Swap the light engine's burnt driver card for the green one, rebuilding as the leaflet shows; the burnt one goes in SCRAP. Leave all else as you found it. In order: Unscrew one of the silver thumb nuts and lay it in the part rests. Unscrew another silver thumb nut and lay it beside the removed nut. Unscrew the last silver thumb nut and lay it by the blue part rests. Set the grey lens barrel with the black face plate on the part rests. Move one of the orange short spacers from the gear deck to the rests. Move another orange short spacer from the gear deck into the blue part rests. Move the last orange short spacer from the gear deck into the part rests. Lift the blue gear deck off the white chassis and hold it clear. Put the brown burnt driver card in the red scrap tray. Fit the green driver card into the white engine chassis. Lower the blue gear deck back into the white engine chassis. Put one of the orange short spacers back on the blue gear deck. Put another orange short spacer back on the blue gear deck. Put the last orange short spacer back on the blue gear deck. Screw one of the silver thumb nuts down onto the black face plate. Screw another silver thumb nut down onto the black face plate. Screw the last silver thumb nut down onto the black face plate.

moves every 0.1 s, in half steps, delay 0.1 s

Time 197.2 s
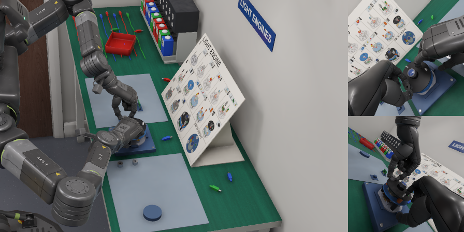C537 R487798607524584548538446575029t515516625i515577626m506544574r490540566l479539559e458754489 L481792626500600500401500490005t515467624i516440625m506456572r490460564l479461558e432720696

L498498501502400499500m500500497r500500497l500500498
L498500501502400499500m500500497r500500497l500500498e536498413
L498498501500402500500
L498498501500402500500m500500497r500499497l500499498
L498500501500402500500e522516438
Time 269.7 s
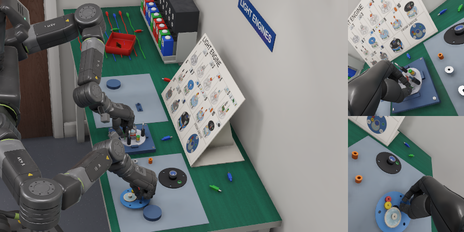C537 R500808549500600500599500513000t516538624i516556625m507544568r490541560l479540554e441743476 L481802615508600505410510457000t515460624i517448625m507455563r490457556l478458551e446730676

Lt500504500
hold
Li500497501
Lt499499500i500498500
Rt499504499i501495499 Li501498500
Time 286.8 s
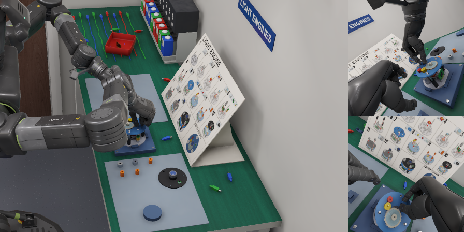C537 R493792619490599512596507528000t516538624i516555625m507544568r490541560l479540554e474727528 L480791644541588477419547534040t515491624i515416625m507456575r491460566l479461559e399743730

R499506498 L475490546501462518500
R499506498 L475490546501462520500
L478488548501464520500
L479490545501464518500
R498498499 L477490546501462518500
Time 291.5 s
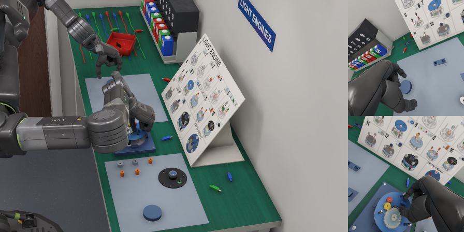C537 R494798619489599512596507527009t515531624i515565625m507544570r490541563l479540556e475729529 L462785683500600500418500443040t515491624i515416625m507456575r491460566l479461559e390730730

R499468496t500496500m500500502l500500502
R503446489497498497500i500499500m500500502r500500502
R508434477495496495500t500501500i500496500r500499501
R516446454494496493500i500495500m500500502r500499501l500499501e479472462
R528472428492496492500e478488442
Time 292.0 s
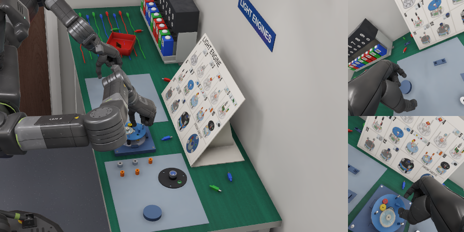C537 R494789617490599510596506528014t515527624i515568625m507544573r490541565l478540558e473725526 L462785683500600500418500443040t515491624i515416625m507456575r491460566l479461559e390730730

R533508416492496492500e480508437
R532536421492494492500l501500501e486524442
R527560434492494492500e492530457
R521568449492494492500
R513560463
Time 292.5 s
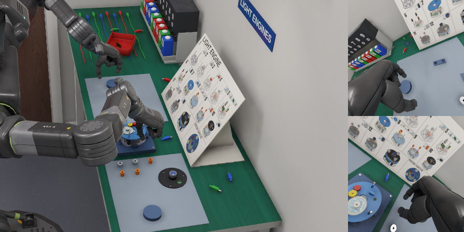C537 R502792599497600503595502532011t515529624i515565626m507544574r490540566l479539560e469727512 L462785683500600500418500443040t515491624i515416625m507456575r491460566l479461559e390730730

R509542473496498495500
R504522484
hold
hold
hold
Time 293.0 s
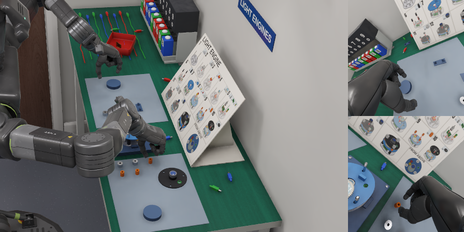C537 R505802593500600500594500534011t515529624i515565626m507544575r490540566l479539560e469732509 L462785683500600500418500443040t515491624i515416625m507456575r491460566l479461559e390730730

hold
hold
R498496501
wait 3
R498508501
R498516501
R498524501
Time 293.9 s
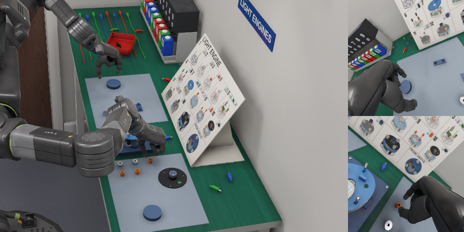C537 R505803593500600500594500534011t515529624i515565626m507544575r490540566l479539560e469732509 L462785683500600500418500443040t515491624i515416625m507456575r491460566l479461559e390730730

R498524499
R498522499
R499518498
hold
hold
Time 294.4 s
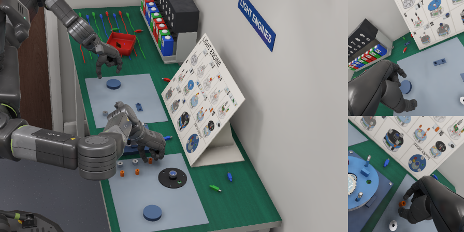C537 R505809594500600500594500534011t515529624i515565626m507544575r490540566l479539560e470736510 L462785683500600500418500443040t515491624i515416625m507456575r491460566l479461559e390730730

R498498501500500500500
hold
R498498499
Rt500504500i501494500
hold
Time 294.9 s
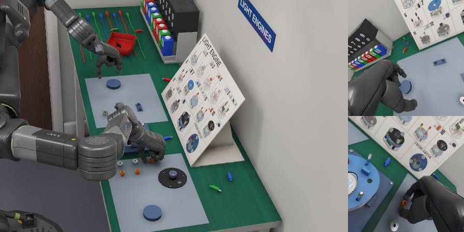C537 R505809594500600500594500534011t515529624i515565626m507544575r490540566l479539560e470736510 L462785683500600500418500443040t515491624i515416625m507456575r491460566l479461559e390730730

Rt500504500i501494500
Rt500504500i501494500
Rt500504500i501494500
Rt499500500i500498499
Rt500504498i500494497m500500499r500500499l500500499
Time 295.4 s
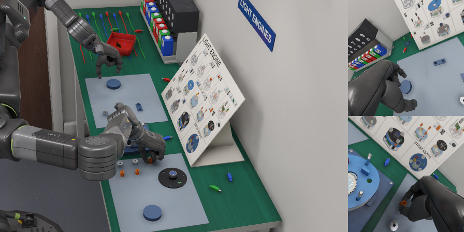C537 R505809593500600500594500534002t515533625i516558626m507544575r490540566l479539560e470736510 L462785683500600500418500443040t515491624i515416625m507456575r491460566l479461559e390730730

Rt501509497i501491496m500500497r500500497l500500497
R499494498i501492497
R500486500i501493498m500500497r500500497l501500497
R497468503500496500500m500500497r500500497l501500498e494476500
R491448511500490500500m500500497l501500498
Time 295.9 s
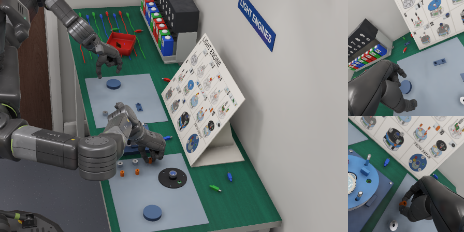C537 R505808593500600500594500534002t515534624i516556625m507544572r491540563l479539557e470736510 L462785683500600500418500443040t515491624i515416625m507456575r491460566l479461559e390730730

R483428521500484500500m500500497r500500497l500500498
R474418532500480500500
R467418545500476500500m500500497r499500497l500500498
R458428557500474500500e499460527
R448452568500474500500m500500497r500501498l500501498e506464544
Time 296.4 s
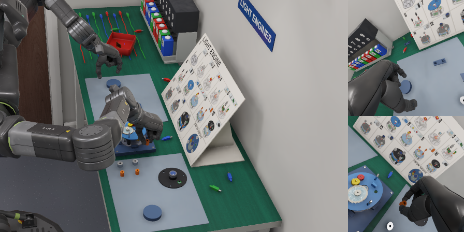C537 R500792600500600500589500546001t515534624i516557625m507544567r490540559l479540554e468727511 L462786683500600500418500443040t515491624i515416625m507456575r491460566l479461559e390729730

R441472579500474500500e514476556
R440490583500476500500m500500497e518484566
R441498581500478500500m500501498r499501499l500501499e517488570
R448498568502482499500
R460500550502486501500
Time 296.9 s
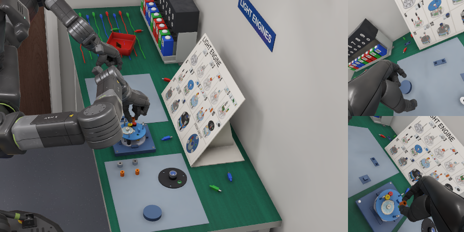C537 R487785619501600499577500564002t515534624i516557625m507545563r490541557l479541552e471720525 L462785683500600500418500443040t515491624i515416625m507456575r491460566l479461559e390730730

R477498529502492501500r500502499
R489500511500496500500
hold
hold
hold
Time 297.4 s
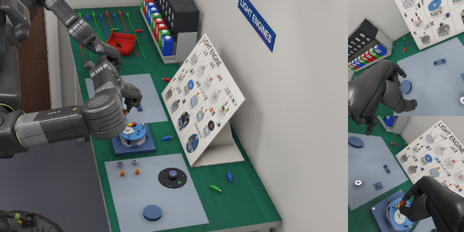C537 R481786627500600500572500569002t515534624i516557625m507545563r490543556l478541551e472720532 L462785683500600500418500443040t515491624i515416625m507456575r491460566l479461559e390730730

hold
hold
R499498496
hold
R499498496
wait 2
R499504498
R498510499
R498514499
R496514499
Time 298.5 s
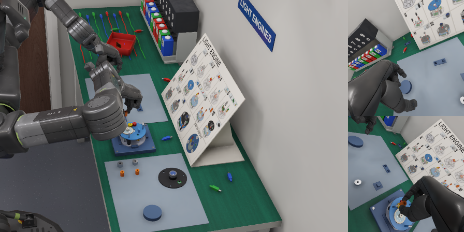C537 R481787626500600500572500569002t515534624i516557625m507545563r490543556l478541551e473721532 L461785683500600500418500443040t515491624i515416625m507456575r491460566l479461559e390730730

R497514497
R497512497
R499510498
R499508498
R499506498
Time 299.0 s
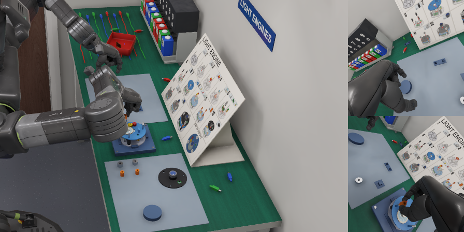C537 R481790626500600500572500569002t515534624i516557625m507545563r490543556l478541551e473723533 L462785683500600500418500443040t515491624i515416625m507456575r491460566l479461559e390730730

hold
hold
hold
R498510499
R498522499499500498500e504506507
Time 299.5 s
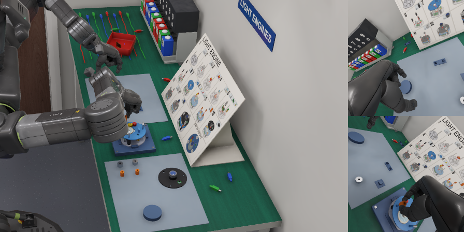C537 R481791626500600500572500569002t515534624i516557625m507545563r490543556l478541551e474724533 L462785683500600500418500443040t515491624i515416625m507456575r491460566l479461559e390730730

R498530499
R499526498
R499516498
R499506496
hold
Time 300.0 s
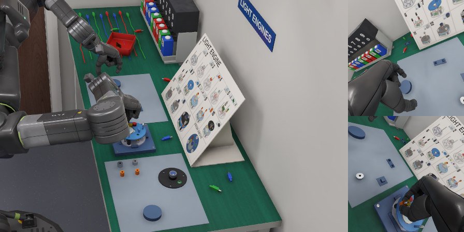C537 R481798627501600499572500569002t515534624i516557625m507545563r490543556l478541551e475726534 L462786683500600500418500443040t515491624i515416625m507456575r491460566l479461559e390730730

R497498497499500498500
hold
R499498498
Rt501507498i501493498
Rt501503499i501497499
